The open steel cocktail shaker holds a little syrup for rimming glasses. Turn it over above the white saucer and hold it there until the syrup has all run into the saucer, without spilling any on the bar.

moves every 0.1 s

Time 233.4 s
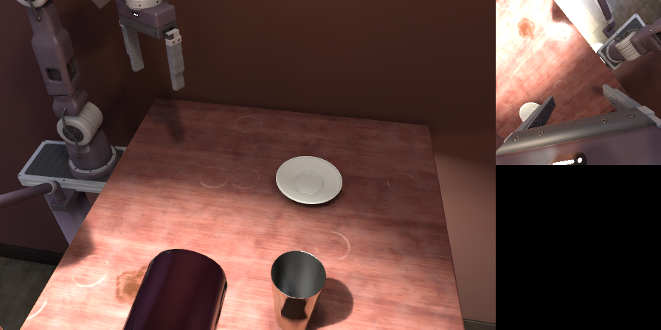C544 R450620440500600497422502563110e395579458

hold
R502501498
R505502494498499500500
R511503487496497500500
R517505479494495500500
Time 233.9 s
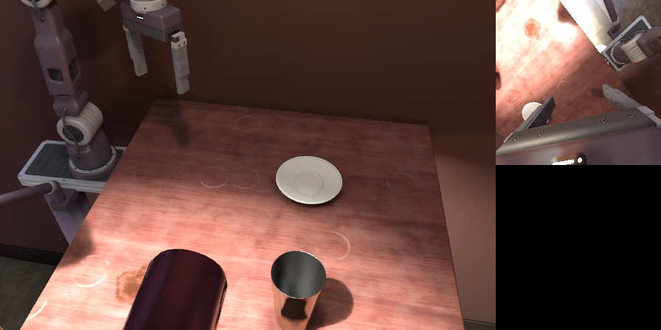C544 R453621436500600493421504561110e397579458

R524507471492494500500
R530508464490492500500
R532509461488491500500
R532509460487491500500
R533509459487491500500
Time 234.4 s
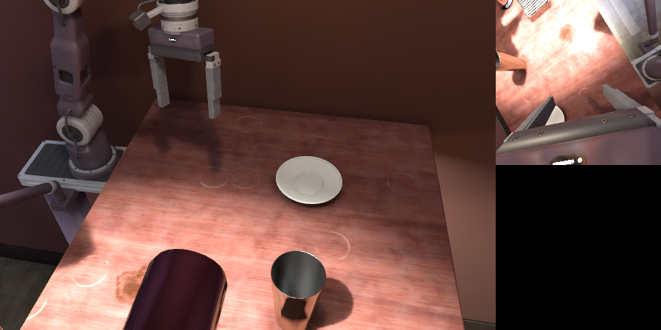C544 R469626416501597475412513546110e411581455

R534508459487491501500
R533508460487491502500
R532509460487491502500
R532509460487491502500
R532508460486491502500
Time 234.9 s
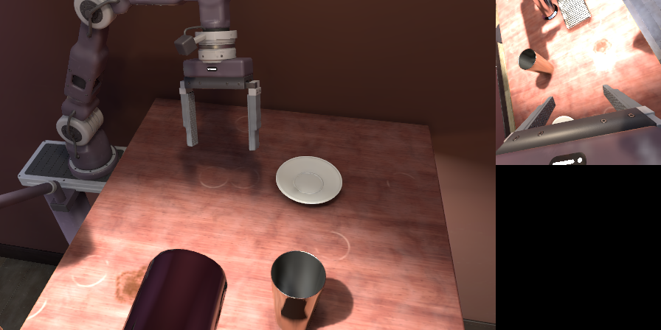C544 R484630397503590457406517530110e426586450

R532508460485491503500
R531507462486491503500
R529507462486491504500
R528507463485492504500
R527507465484492505500
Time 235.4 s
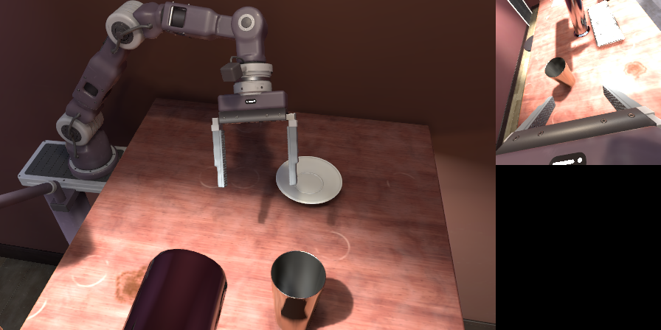C544 R501635375504575434401514509110e440594445

R525507467484492506500
R522506468485492506500
R520505470485492506500
R518506472486493506500
R515507475488495505500
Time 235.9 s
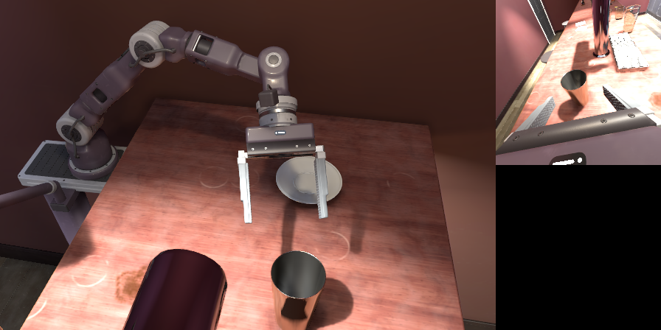C544 R511639359506557418400502494110e450603442

R511507479492497503500
R507506484
R503504490499499500500
hold
hold
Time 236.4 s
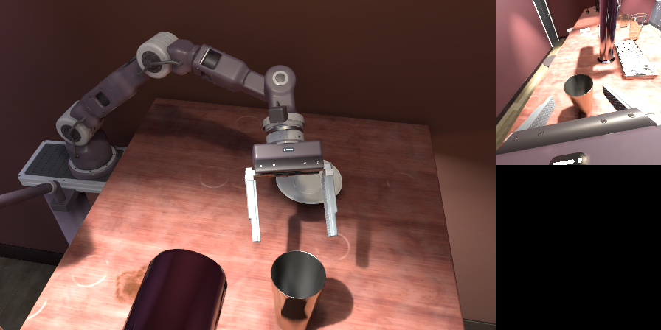C544 R514641354507553416400500492110e453607439

hold
R500504498
R500509494
R501517489
R501525485
R501532483
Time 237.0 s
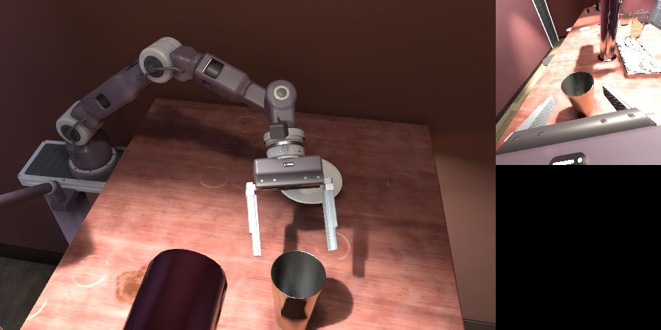C544 R514646350507553415400500492110e455609437

R502536481
R501535482
R501533483
R501526486
R501521487500500500460
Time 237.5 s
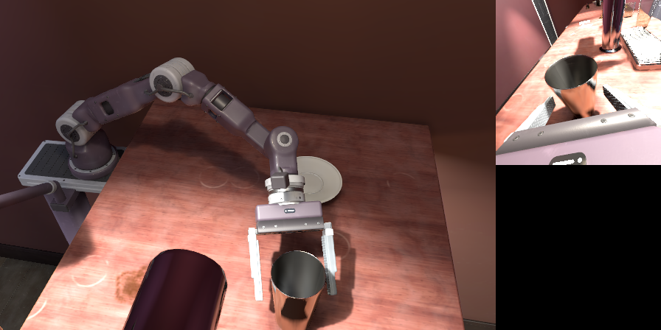C544 R515665340507553415400500492110e459618432

R501514489500500500460
R501508492500500500460
R501504496500500500460
R500501499500500500460
R500500500500500500460
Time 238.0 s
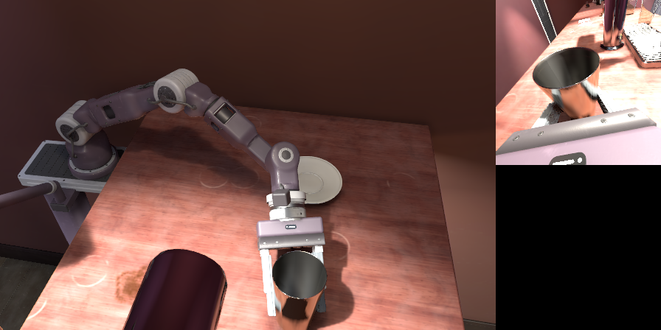C544 R515669337506553415400500492071e461621430

R500500500500500500490
R500500500500500500490
R500500500500500500490
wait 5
R500496500
R500491500
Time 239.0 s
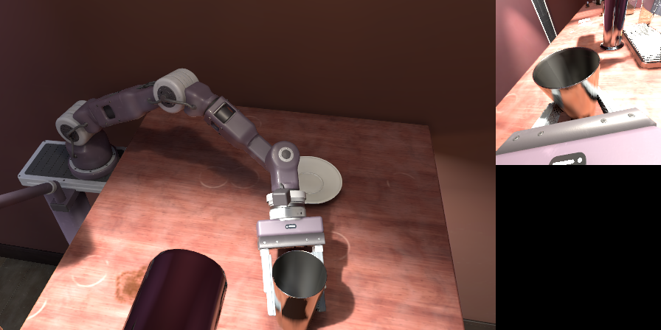C544 R515668337506553415400499493071e461621430

R500483500
R500480500
R500481500
R500486500
R500492500
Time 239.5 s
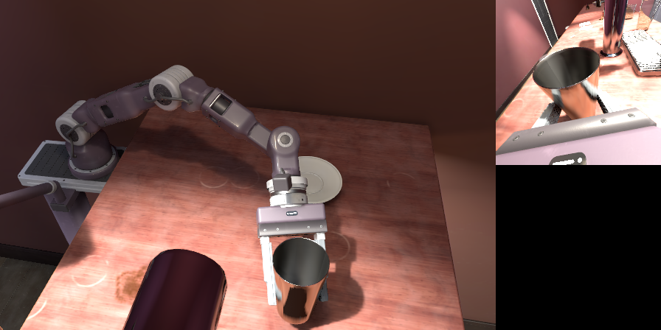C544 R515660337506553416400500492071e459619429

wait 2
R500499500
R500499501
R500498505
R499496510499499501500
R497494517497498505500
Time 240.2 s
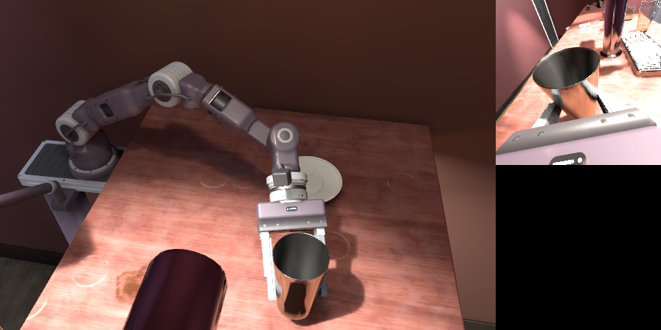C544 R515659338506553415400499492071e458617431

R496494523495498509500
R496493528494497512500
R495493531492496514500
R494494533492496515500
R495495535492496515500
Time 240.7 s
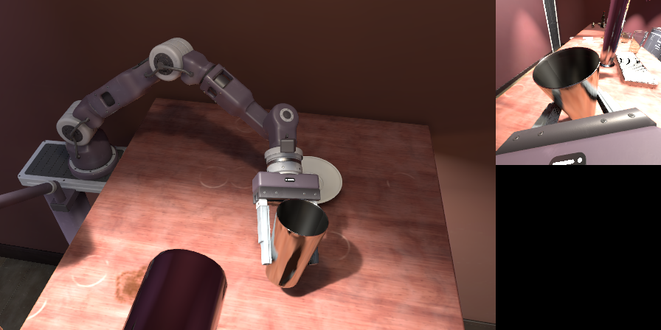C544 R513656354502542409404476487071e458611444

R495495538492496515500
R495496538491496515500
R495498538491497515500
R495499538492497515500
R495500539492496515500
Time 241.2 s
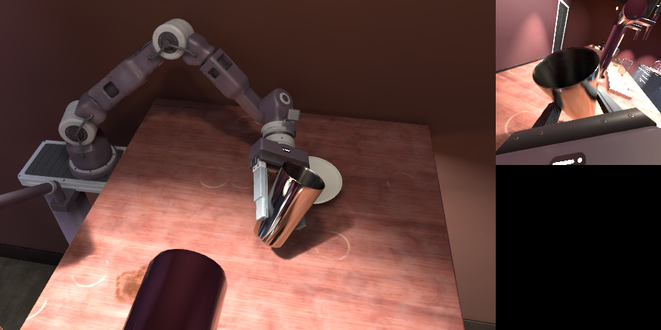C544 R510654374499527404415449486071e457608460

R495500539492496516500
R495501538492497516500
R496503536492497515500
R497503530493497513500
R497503525494497511500
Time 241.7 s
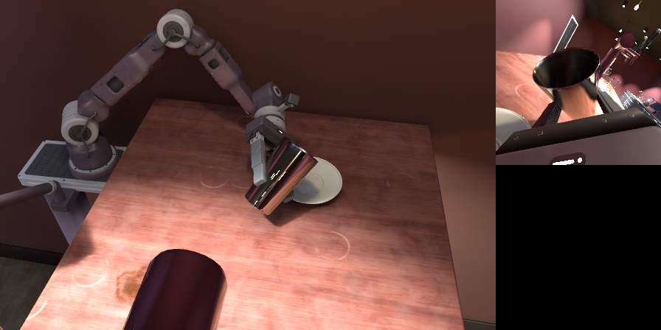C544 R508655393501513401433426490071e457610472

R498503517496498508500
R499502510497499504500
R499501504499500502500
hold
R500500500
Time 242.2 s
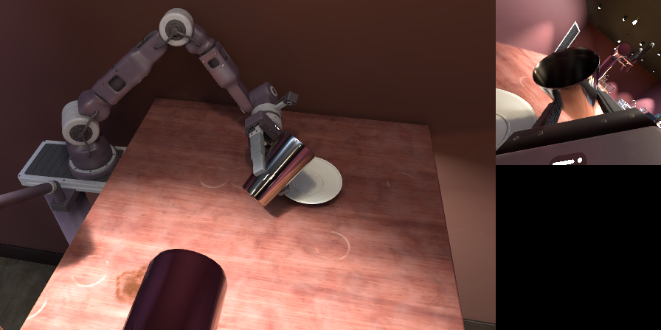C544 R507656398502509400440421492071e457611476

hold
hold
R501499499499499502500
R501499499497499504500
R502498499496498507500
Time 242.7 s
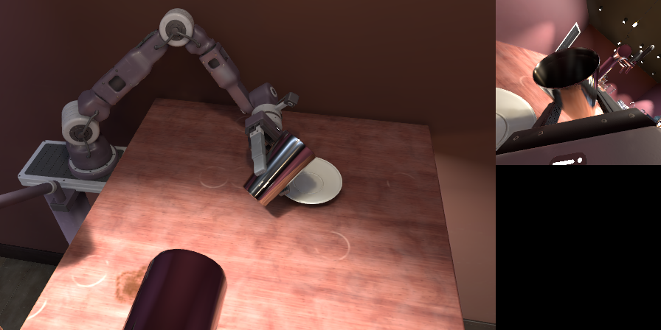C544 R507655398503507400442419493071e457611476

R504496499494497510500
R505494498492497513500
R506494498491496515500
R506493499491495516500
R506493500491495516500
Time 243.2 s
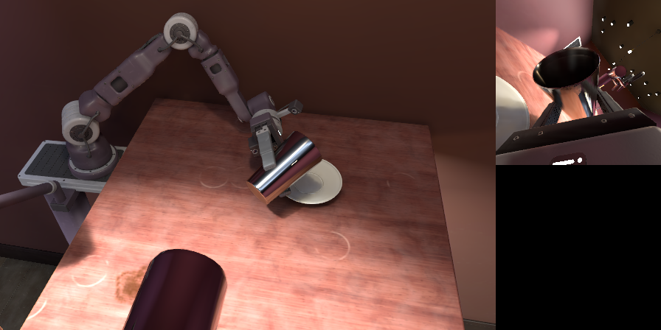C544 R510653397509495401464407502071e459613477

R507492501491496516500
R508491502491496516500
R508490502491495516500
R509489502491495516500
R510489503491495516500
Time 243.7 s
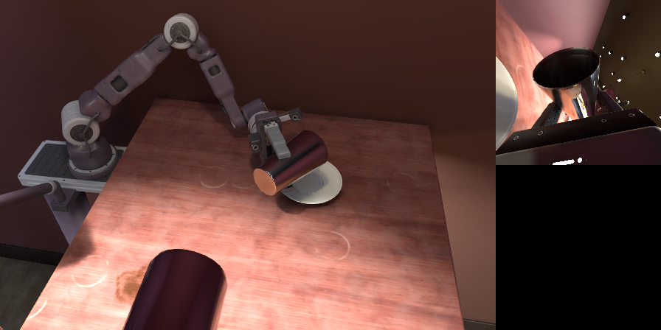C544 R514648398521482404493402516071e459614478

R511489504491495516500
R512491505491495517500
R513493505490496517500
R513495506490496516500
R514496507491495516500
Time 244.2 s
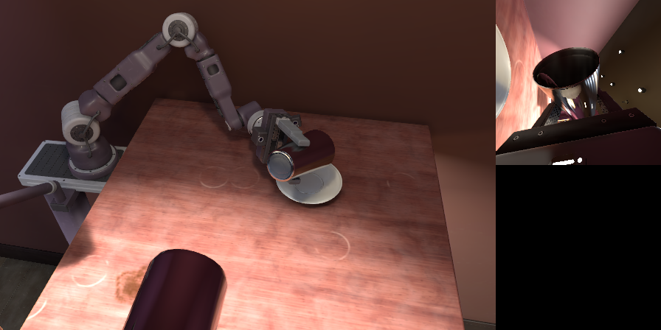C544 R521644401535475410520408534071e458613478

R514496507491495516500
R514496507492496515500
R512497507493496513500
R511496506494496511500
R508496505495497509500
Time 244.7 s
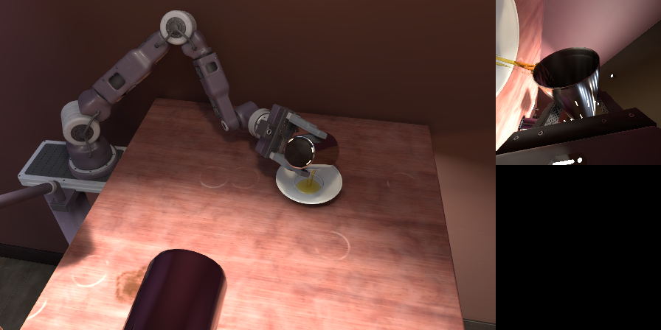C544 R527642404548474416539421547071e457612478

R507497504496498507500
R506497503496498506500
R505497502497499505500
R503498502498499504500
R503498502498499503500
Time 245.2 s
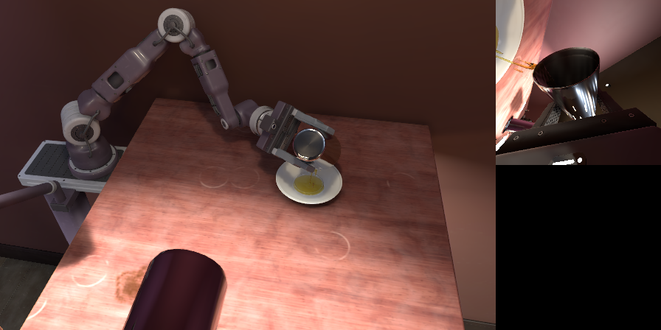C544 R531641406554474420546430554071e456611478

R502499502498499503500
R502499501499499503500
R502499501499499502500
R502499501499500502500
R502499501499500502500
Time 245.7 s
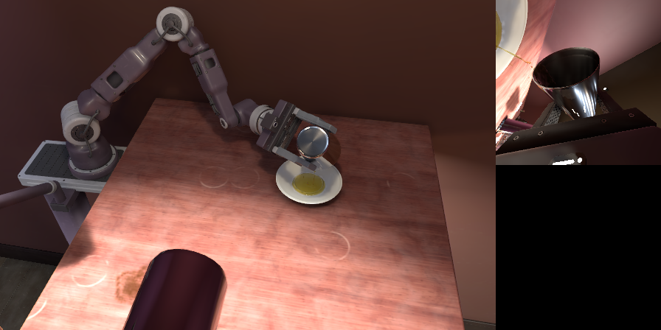C544 R532640407557475422549434557071e456610478

R501499501
R501499501499499501500
R501499501499499501500
hold
R501500501500500501500
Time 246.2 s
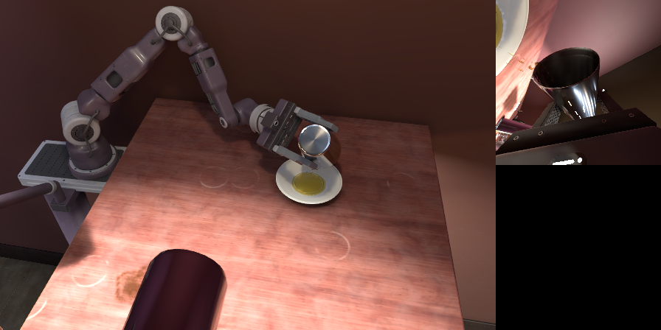C544 R532640407558475422550435558071e455610478

R501500501499500501500
R501499501499500501500
Re499498496
R501499500500499501500
hold
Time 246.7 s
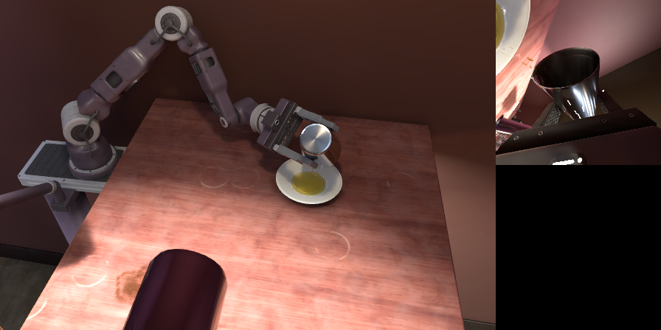C544 R533640408559476423551437559071e455609477

R500499500499500501500
hold
R501500501
hold
R501499500500500501500
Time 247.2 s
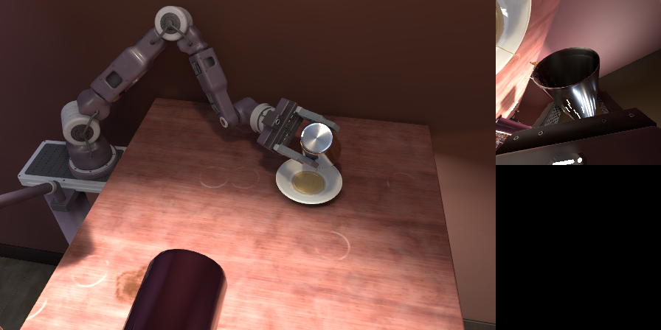C544 R533640408559475423551438559071e455609478

hold
R500499500
R500500501499499501500
hold
R501499500
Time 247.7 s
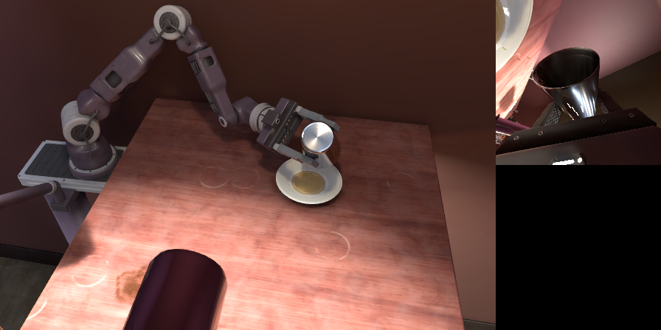C544 R533640408560476424552439560071e455609477

hold
R501500500500500501500
hold
R500499501499500501500
R500499501
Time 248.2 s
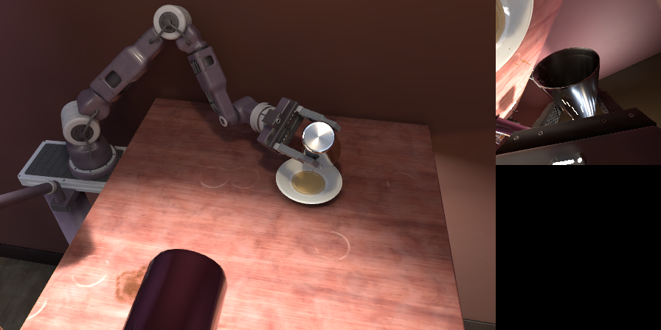C544 R533639408560476424553440561071e454609477

R501499501
hold
R501500500500499501500
hold
R500499500
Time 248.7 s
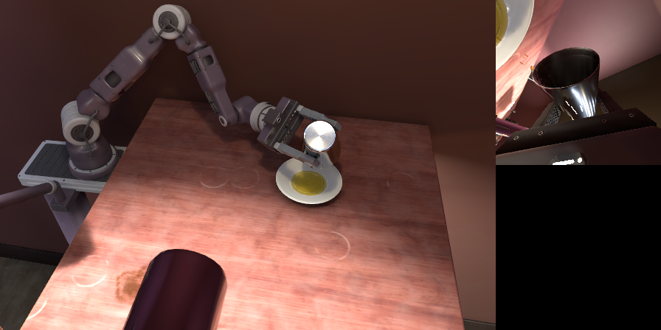C544 R534639408561477425553441561071e454608477

R500499501499500500500
R501500501499500501500
R501500500
hold
R500499500
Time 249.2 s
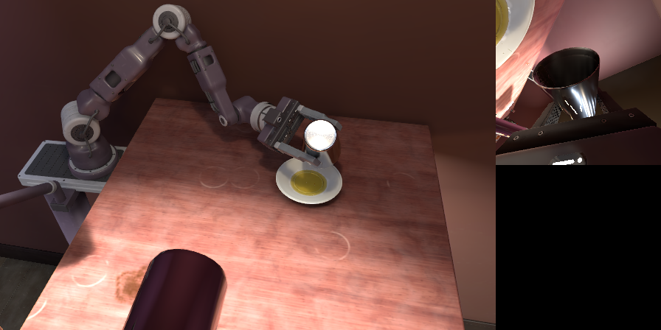C544 R534639408562477425554442562071e454608477

R500499501499500501500
hold
R501500500
R501500500
R501500500500500501500
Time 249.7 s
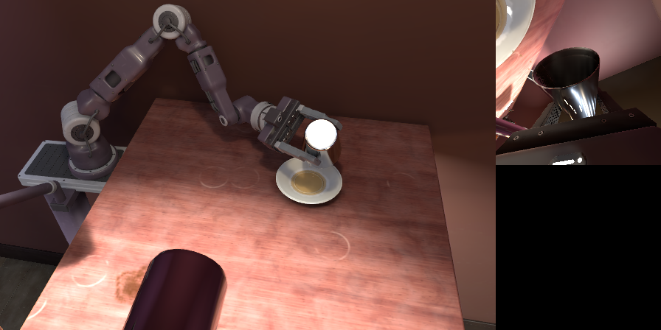C544 R534639409562476425554443562071e454608477

hold
R500499501500499501500
hold
R501499500499500501500
R501500500
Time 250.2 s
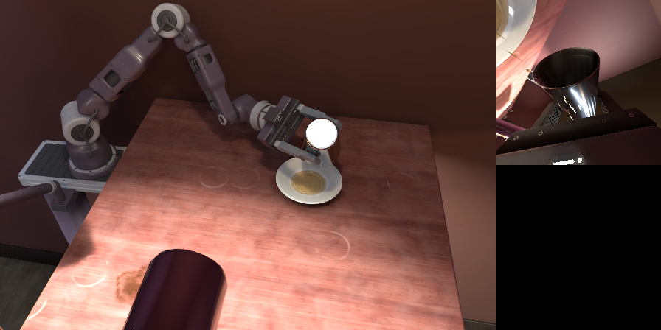C544 R535639409563477425555445563071e454608477

hold
hold
hold
R501499501500499501500
hold
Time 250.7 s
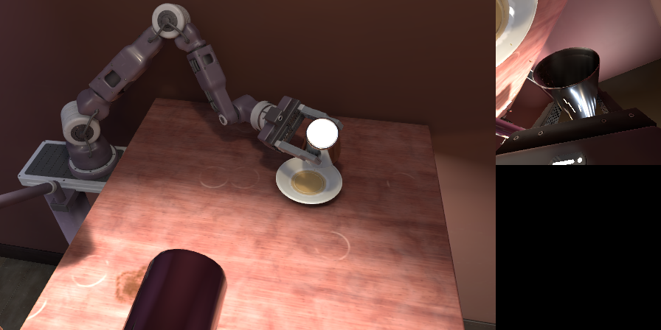C544 R535639409563477426555445563071e454608477

R500499500499500501500
hold
hold
R501500500
R501500501500500501500
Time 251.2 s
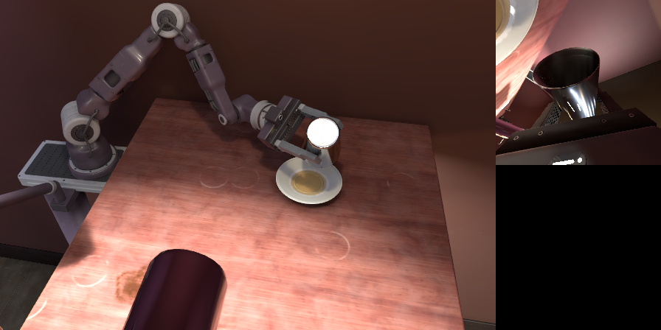C544 R535639409563477426555447564071e454608477

hold
hold
R501499500499499500500
hold
R501499500499500501500
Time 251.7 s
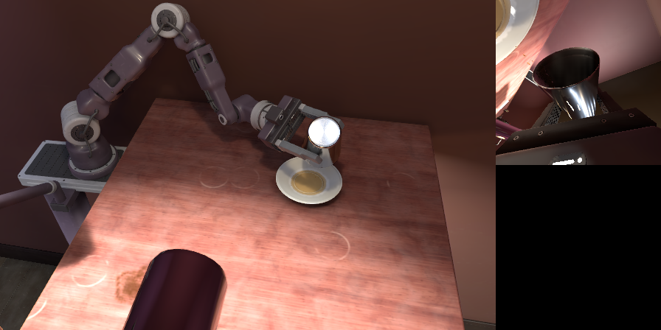C544 R535639410564478427556448565071e454608477

hold
R500499501
R500499501500499501500
hold
R501500500
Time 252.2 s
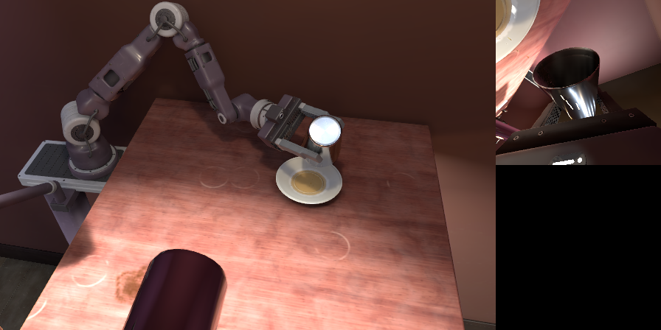C544 R536638410565478427556449565071e453607477

hold
R500500500499500501500
hold
R501499501
hold
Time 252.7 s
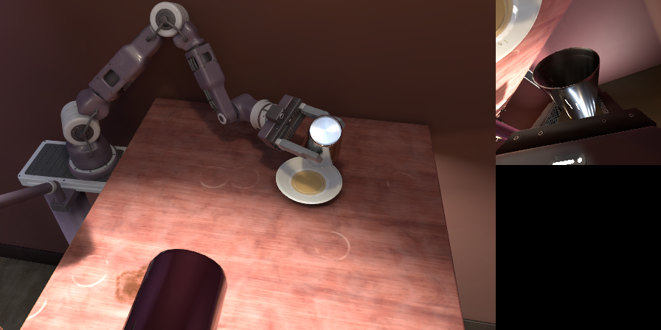C544 R536638410565478427557450566071e453607477

R501500501500500501500
hold
hold
R500499500499500501500
hold
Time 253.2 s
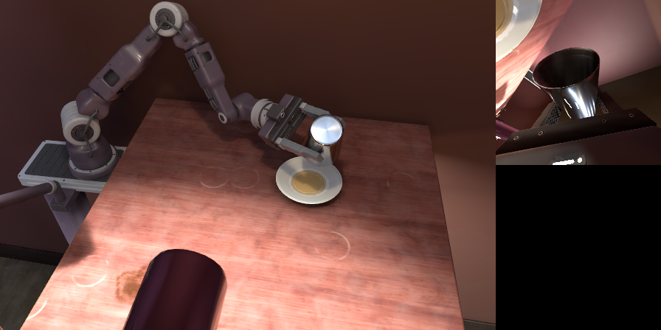C544 R536638410566479428557452566071e453607477

R501500501
R501500501
R501500501500499501500
hold
hold
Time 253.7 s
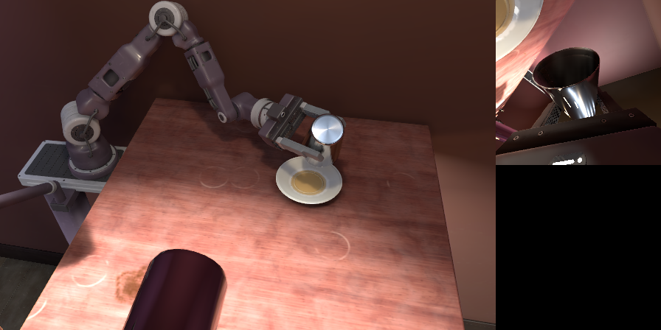C544 R537638411566479428557452567071e453607477

R500499500499500500500
R501499500499500501500
hold
R500500501
R500500501
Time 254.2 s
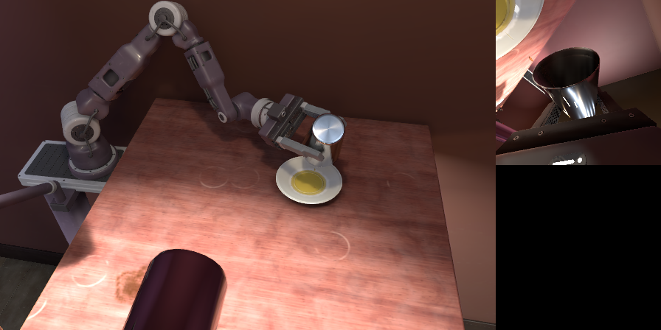C544 R537638411567479428558454567071e453606477

R501499501499500501500
hold
hold
R500500500500499501500
hold
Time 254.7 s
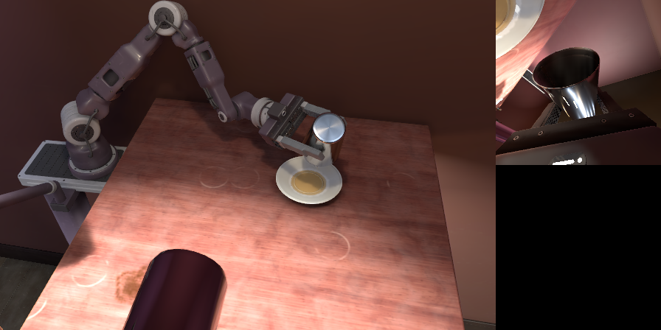C544 R537638411567480429558455568071e452606477

R500500500
R501500501
R501500501499500501500
hold
hold
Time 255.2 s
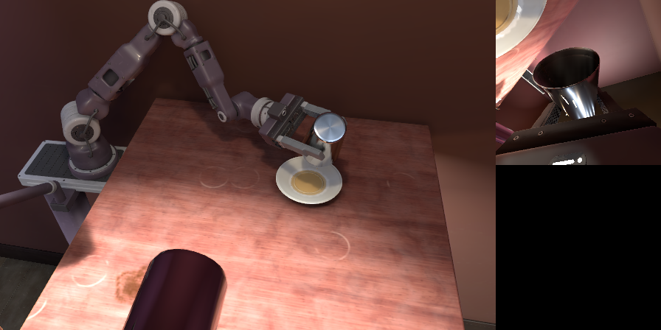C544 R537638411568480429559456568071e452606477

R501499501
R501499501500500501500
hold
R500500500499499501500
hold
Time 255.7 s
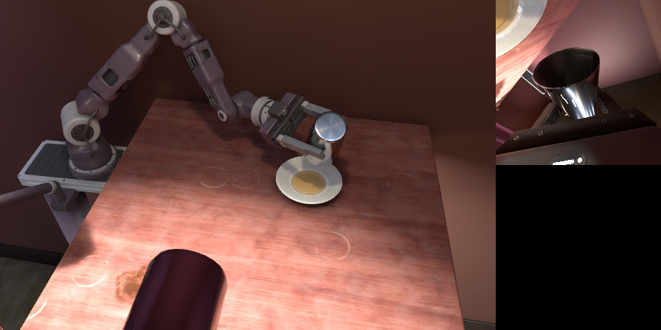C544 R537638411568481430559458569071e452606477

hold
R500499500
R501499501500500501500
hold
hold
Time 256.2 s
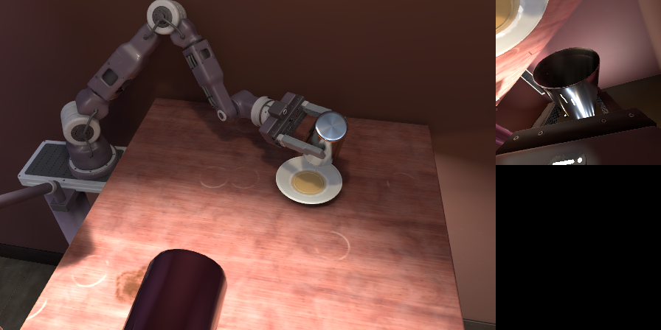C544 R538638412569481430559459569071e452606477

R500500500499500500500
R500500500499500501500
hold
R501499501
hold
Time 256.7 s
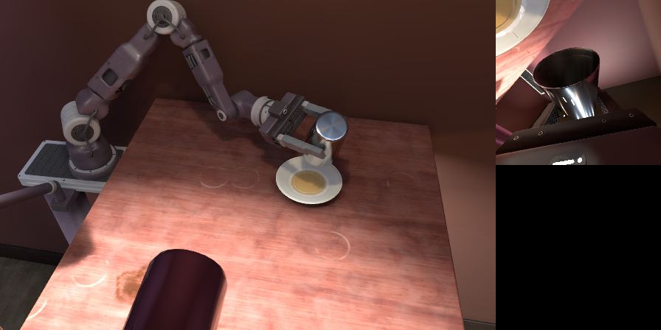C544 R538638412569481430559460570071e452606477

R501499501499499501500
hold
hold
R500500500
R500500501500500501500
